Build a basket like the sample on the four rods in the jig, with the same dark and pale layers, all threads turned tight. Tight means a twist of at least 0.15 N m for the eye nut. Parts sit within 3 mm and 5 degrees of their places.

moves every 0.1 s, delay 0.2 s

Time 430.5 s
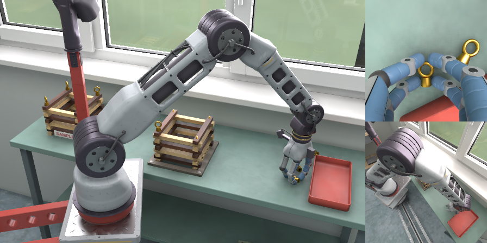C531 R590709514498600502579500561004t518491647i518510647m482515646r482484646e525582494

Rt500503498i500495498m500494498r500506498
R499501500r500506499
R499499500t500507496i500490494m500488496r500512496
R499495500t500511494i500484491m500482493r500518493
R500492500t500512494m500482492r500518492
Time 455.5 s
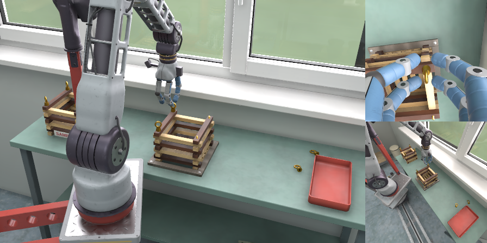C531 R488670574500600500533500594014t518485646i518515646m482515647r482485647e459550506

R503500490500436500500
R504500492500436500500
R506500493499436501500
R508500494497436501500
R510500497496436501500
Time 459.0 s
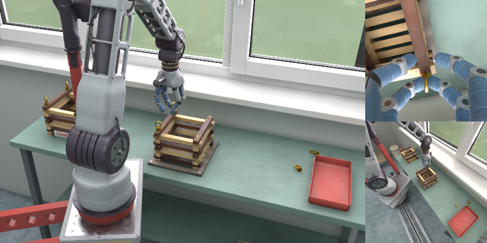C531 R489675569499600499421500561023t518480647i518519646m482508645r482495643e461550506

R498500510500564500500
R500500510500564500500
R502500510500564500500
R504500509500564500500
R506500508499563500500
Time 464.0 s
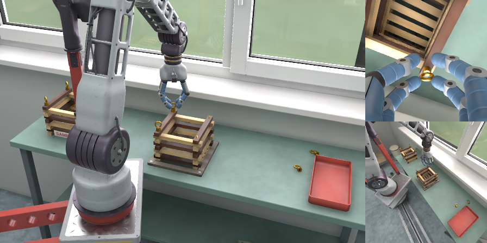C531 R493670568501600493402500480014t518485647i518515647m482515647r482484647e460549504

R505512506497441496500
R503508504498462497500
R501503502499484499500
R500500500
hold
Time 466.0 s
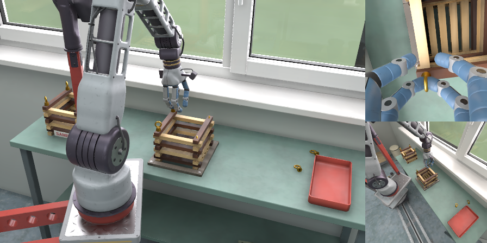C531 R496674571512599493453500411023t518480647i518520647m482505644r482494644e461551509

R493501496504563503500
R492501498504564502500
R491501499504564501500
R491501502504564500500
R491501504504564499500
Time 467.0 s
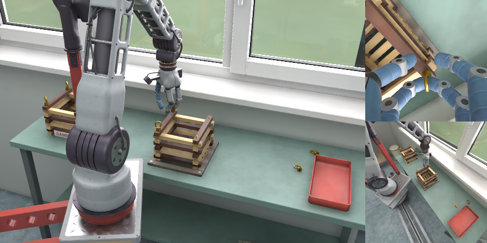C531 R488675571500600500455500589023t518480647i518520647m482506644r482495644e460549506

R502500510500563500500m500484491r500513493
R504500509500564501500
R506500508500564501500
R508500507500564500500
R509500505500563500500
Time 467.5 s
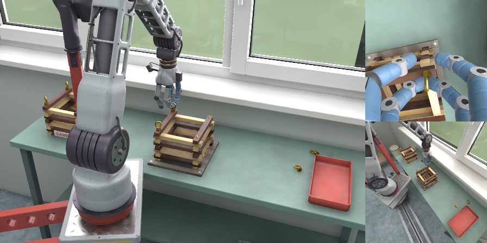C531 R488675576500600500560500580023t518480647i518520647m482506644r482495644e460551509

R510501503500563500500
R510501501499564500500
R510501498497564501500
R510501496497564501500
R509501494497563502500m500495498r500504498
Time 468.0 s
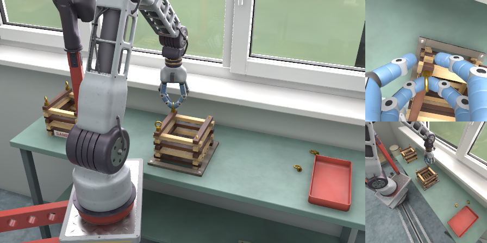C531 R493675577499600499598500481023t518480647i518520647m482505644r482495644e463552511

R507501493497563502500m500492497r500506496
R505501491498564503500m500490496r500508495
R504501490498564503500m500487495r500510494
R501501489499564504500m500486494r500512493
R500501490500559504500m500485493r500515492
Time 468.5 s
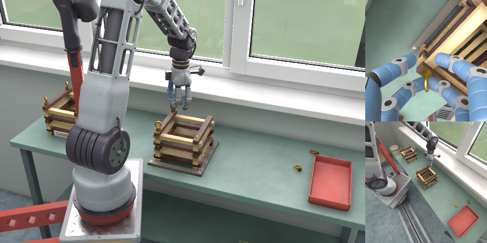C531 R496675574493600499526500403023t518480647i518520647m482505644r482495644e466553511

R499501494501539502500
hold
hold
Rm500496497r500505498
Rm500495496r500508498
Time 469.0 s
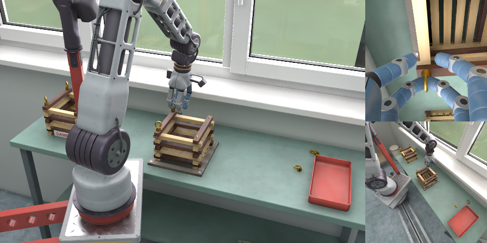C531 R496675571490599505460500408023t518480647i518520647m482505645r482495644e466551507

R500500501500500500500t500504500i500497500m500505502r500494503
R500500500t500502499i500497499m500503501r500495502
R501499502500488500500t500506498i500492497m500497499r500500499
R502498505500467501500t500502500i500497500m500510502r500491501
R501495509500451501500
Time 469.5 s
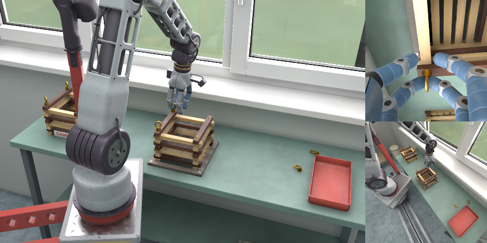C531 R496675571490599504461500408019t518483646i518517646m482507645r482492646e466551507

R500493510500445502500r500492502
R498491510500443502500m500503501r500497501
R496492509499443502500
R494494508499444501500m500499500
R492497507499444501500r500501500
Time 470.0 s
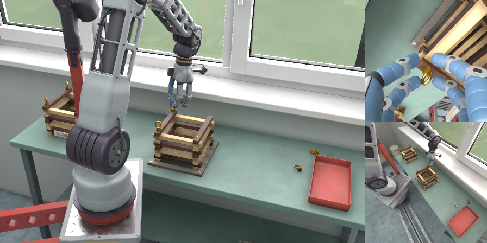C531 R496672575488599494545500411015t518485646i518515646m482516647r482484647e468553512

R491499505499444501500
R491500504499443500500
R490501502499444500500
R490500500498444500500
R490502497498444499500
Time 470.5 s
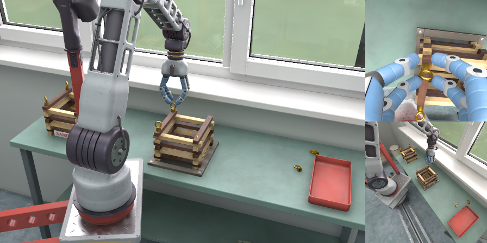C531 R492671577499599484599500489015t518484646i518515646m482516647r482485647e464555516

R490505496498444499500
R491509494499444499500
R493513493499444499500
R495511493499455499500
R498506496500476499500
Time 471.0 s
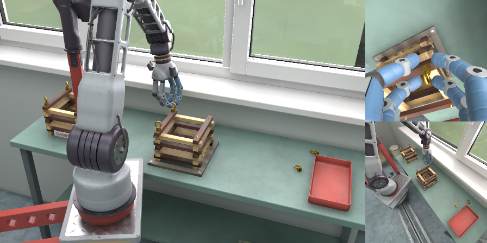C531 R488674576515598487564500577015t518484646i518515646m482515647r482485647e458553514

hold
R500500500500500500500
hold
Rt500496500i500505500m500491498r500509499
Rm500487496r500512496
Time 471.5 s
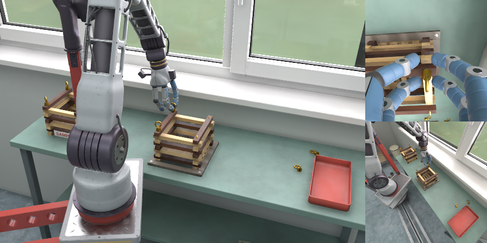C531 R487676575519598492538500593015t518484646i518515646m482515647r482485647e456551512

Ri500504500
hold
Rm500490495r500509496
Rm500485493r500513494
Rm500483491r500516491
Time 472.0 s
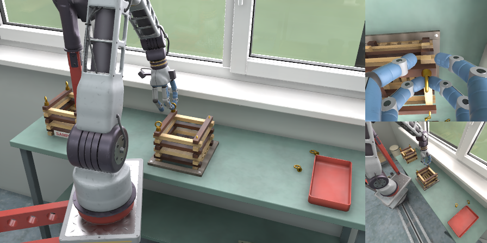C531 R487676575519598492538500593023t518481646i518519646m482508645r482492645e456552512

hold
hold
hold
R502500503500523500500
R505500507500547500500
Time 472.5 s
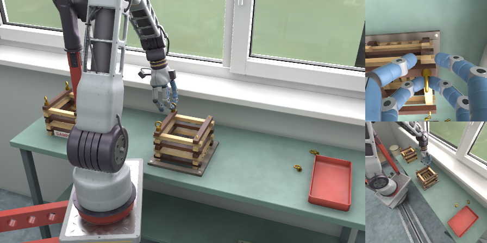C531 R487676575519598492538500593023t518481646i518519646m482508645r482492645e456552512

R508500508500559500500
R509500506500560501500
R510500504500560501500
R511500503499560500500
R511500500499560500500
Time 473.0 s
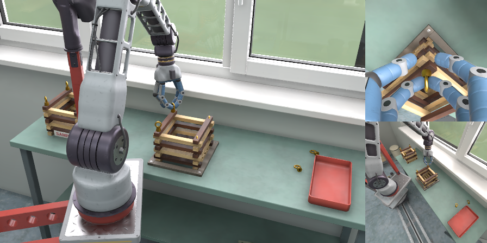C531 R490676577507598481594500534023t518480646i518519646m482508645r482492645e461555519

R511500498500560500500
R510500495500560500500
R509500494500559500500
R507500492500559500500
R506500491500560500500m500495498r500504499
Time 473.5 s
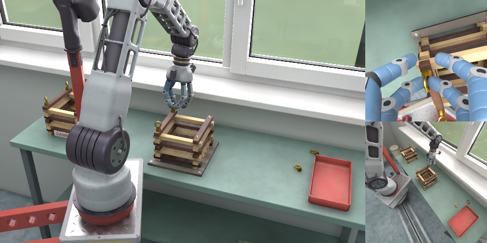C531 R495676576486598484577500436023t518480646i518519646m482506644r482494644e469558520

R504500490500560500500m500491497r500507498
R501500489500560500500m500487495r500511497
R499500489500560500500m500486494r500514495
R497500490499556501500m500484492r500516492
R498501494499537501500r500517491
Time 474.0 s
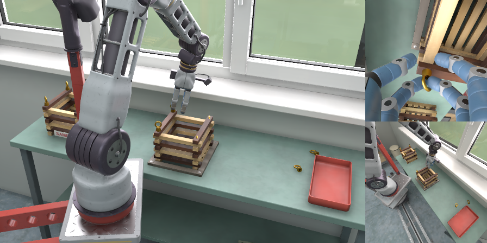C531 R496676572480598504483500401023t518481646i518519646m482508646r482493646e470554511

R499501498500516500500
hold
R500500500500500500500
hold
hold
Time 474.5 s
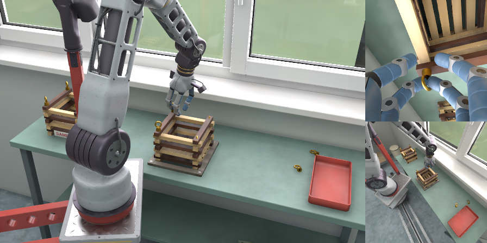C531 R496676570483598512443500418023t518481646i518519646m482508646r482494645e468551505

Rm500497499r500502499
Rm500499500r500501500
Rt500499500i500501500m500501500r500499500
hold
R500501500t500498500i500502500m500501500r500500499
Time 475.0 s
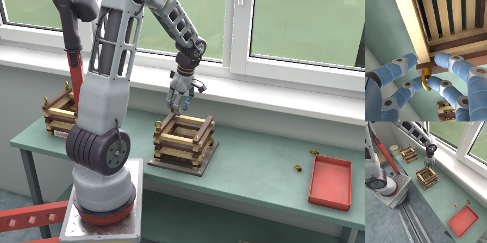C531 R496676570483598512444500417023t518481646i518519646m482509646r482492646e468551505

Rt500498500i500502500m500502500r500500499
Rt500497500i500503500m500504500r500498499
Rt500499500i500502500m500505500r500497500
Ri500500499
Rt500502500i500498500m500504501
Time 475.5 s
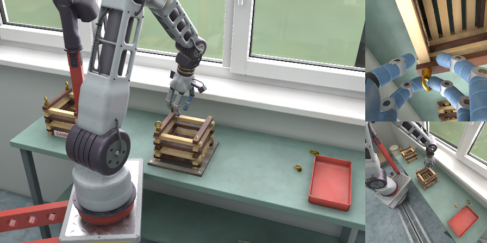C531 R496676570483598512444500417029t518477647i518522647m482510645r482491645e468551505

R501495500r500499500
R501485499m500499500
R513481495500491498500
R534485488499477495500
R552493482499465493500m500503500r500497500
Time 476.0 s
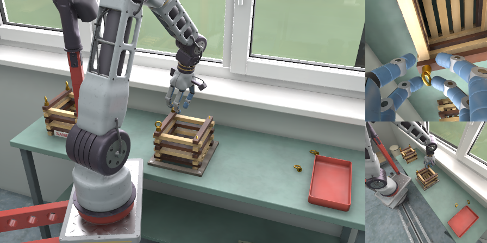C531 R496672570483598512444500417026t518479647i518521646m482514646r482488645e467550504

R559497478499461492500m500507501r500493501
R562501477500460492500r500492501
R563503476501460492500
R562506476503459492500
R561510476504459492500r500498500
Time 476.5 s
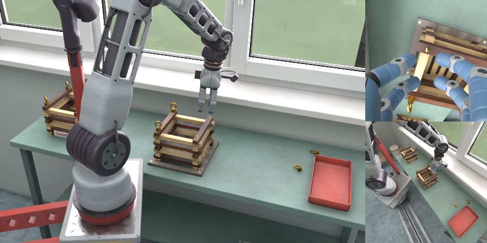C531 R523670560490599503502503400026t518479647i518521646m482519646r482482646e475552503

R561517477505460493500m500501500
R560522477505460494500
R558525477506460494500
R557527478507459495500
R558528477508459496500
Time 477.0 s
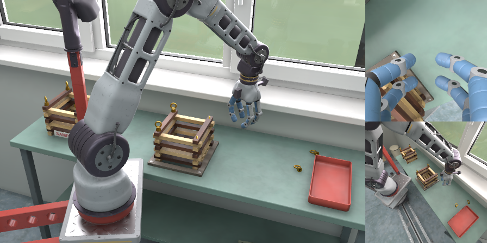C531 R554677548497600507567507426026t518479647i518521646m482521646r482479646e490558502

R558529477508459497500
R557528478508459498500
R554529480508459500500
R543528484506468500500
R525527490503483500500
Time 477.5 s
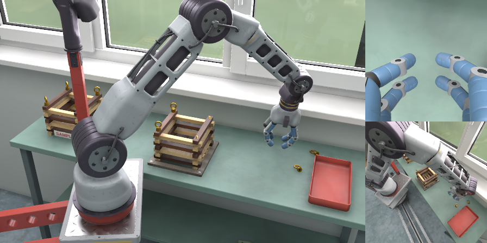C531 R583691537492598518599510490026t518479647i518521647m482521646r482479646e513572499

R510519497501495499500
hold
R500502500
hold
hold
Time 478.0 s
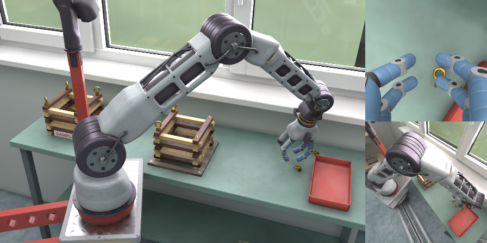C531 R592701533488597520599510512026t518479647i518521647m482521646r482479646e526586497

R500508500
R500515499
R500518499
R499513500
R495510501
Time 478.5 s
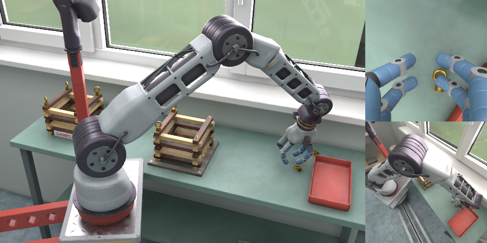C531 R592704533488597520599510512026t518479647i518521647m482521646r482479646e527587498

R490505501
R486501501
R485498501499500500500
R494490499497500498500
R504482497493501496500
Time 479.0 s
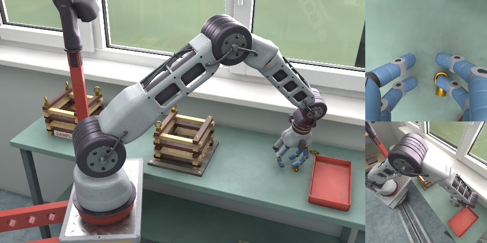C531 R588707533488597519599509512026t518479647i518521647m482522646r482479646e527587498

R512483494489502493500
R514489493488503491500
R511495495491502494500
hold
R501500500499500499500
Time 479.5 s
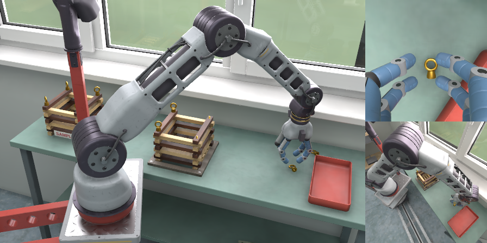C531 R592701530499600505600501508026t518479647i518521647m482521646r482479646e522582500

hold
hold
hold
R501505499
R503509498500499501500
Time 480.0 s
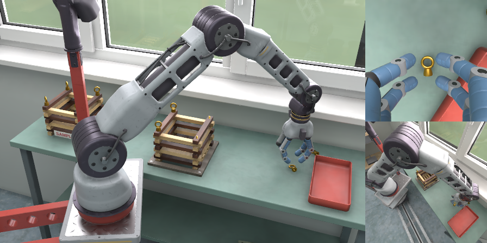C531 R592701530500600503600500508026t518479647i518521647m482521646r482479646e522582501

R503512498
R501512499
R500512500
R500513500
R500511500
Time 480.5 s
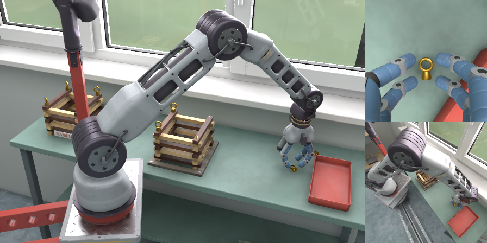C531 R593706530499600503600501509026t518479647i518521647m482521646r482479646e524585501

R499508500
hold
hold
R500502500t500502500i500498500m500499500r500501500
Rt500505500i500495500m500496500r500504500
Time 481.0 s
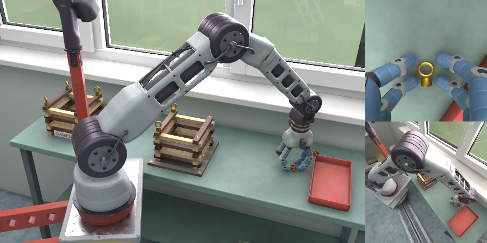C531 R593709530499600503600500509026t518479647i518521647m482521646r482479646e525587502

hold
Rt500505500i500495500
Rt500505500i500495500m500496500r500504500
Rt500505500i500495500
Rt500505500i500495500m500496501r500504501
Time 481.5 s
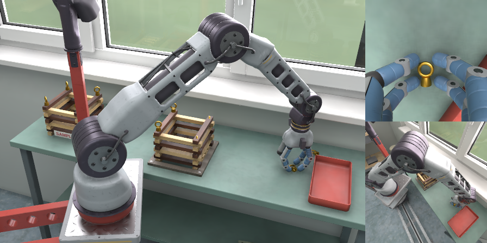C531 R593709530499600503600500509015t518485647i518515647m482518646r482483646e525587502

Rt500505500i500495500m500496501r500504501
Rt500505500i500495500m500496500r500504500
Rt500505500i500495500m500494500r500501500
Rt500504500i500495500m500499499
Rt500502499i500495498m500493498r500507498
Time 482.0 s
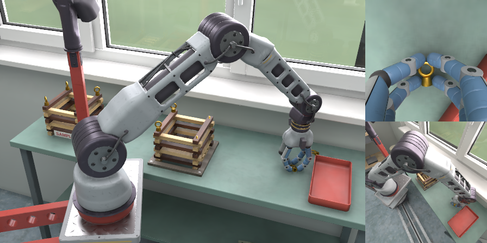C531 R593709530499600503600500509000t518493647i518508647m482516647r482485647e525587502

Rt500506496i500490494m500487495r500514495
R499500500t500502498i500496497m500494498r500507498
R500498500
R500494500
R500491500501501500500
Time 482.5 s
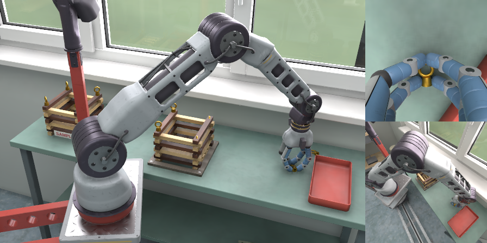C531 R593709530499600503600500509000t518494646i518506646m482515647r482486647e525587502

R501490500505504500500
R502492500511507500500
R503493498520511500500
R503493496526514499500
R503494495530515498500
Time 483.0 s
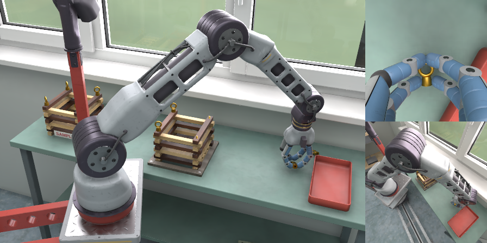C531 R594705530500599513600500502000t518494646i518507646m482515647r482486647e524584499

R502496495529514496500
R502498494528514495500
R500499494527514494500
R500502493527514493500
R499504494526514491500
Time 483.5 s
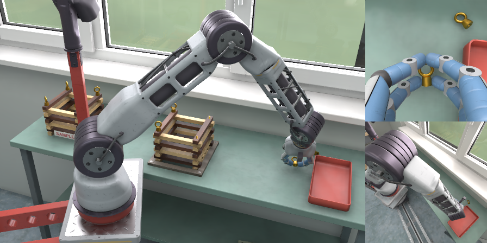C531 R595702530513581557597500477000t518494646i518507646m482515647r482486647e525580485

R499506494526514490500
R498507495524514490500
R498508495522513489500
R498508496516509491500
R499507497509505495500
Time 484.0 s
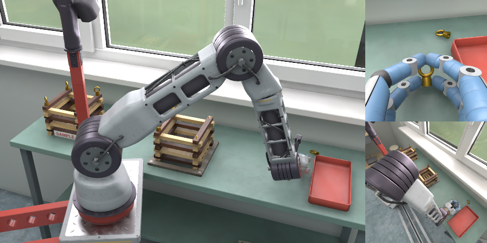C531 R595704528540546579589500455000t518494646i518507646m482515647r482486647e531587476

R500504498t500501499i500497499
R499504498
R498504497t500502499
R498504498
R498504498t500504499i500494498m500491497r500509497
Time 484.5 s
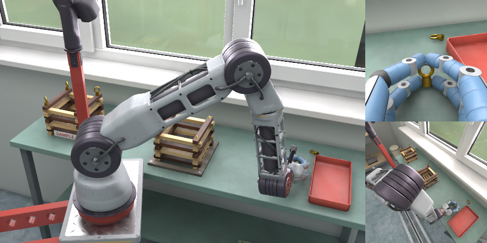C531 R594706526548534581586500449000t518493646i518507646m482515647r482486647e536594475

Rt500509496i500488494m500485494r500515493
Rt500511494i500484491m500480491r500520491
Rt500510495i500486492r500519491
Rm500481492r500518492
Rt500509496i500487493
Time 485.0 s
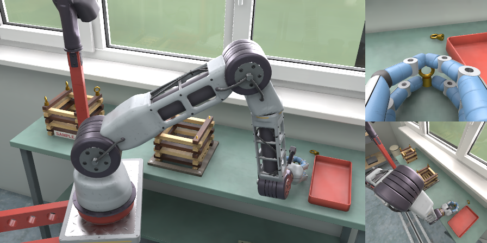C531 R594706526548533581586500449000t518495645i518504645m482515647r482488646e537595474

Rt500503498i500494496m500488495r500511495
R499503499t500491500i500508500m500499498r500499498
Rt500483501i500517502m500507500r500491500
Rt500483502i500519503m500509500r500490501
Ri500513502m500510501r500490501
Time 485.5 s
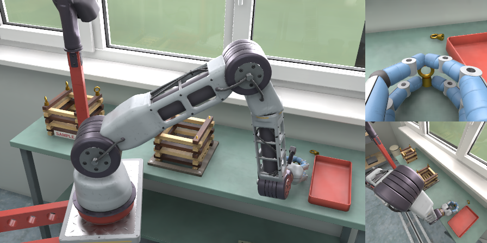C531 R594706526548533581586500449000t519492645i518506644m482515646r482486646e537595474

Rm500510502r500490502
Rm500510501r500491501
Rm500509502r500492501
R500502501m500509502r500493501
R499501500
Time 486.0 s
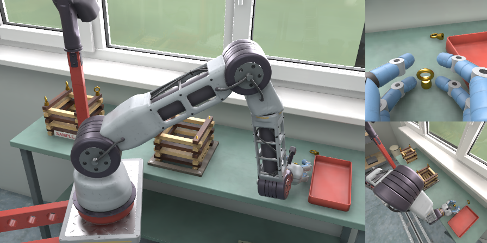C531 R594706525548534581586500449029t519477647i518522646m482522646r482477646e536595474

R496497495r500496502
R494491491497500502500r500498501
R496481494487499508500m500501500r500503500
R499475501476498514500m500496499r500505499
R502478506472491511500m500494499r500505499
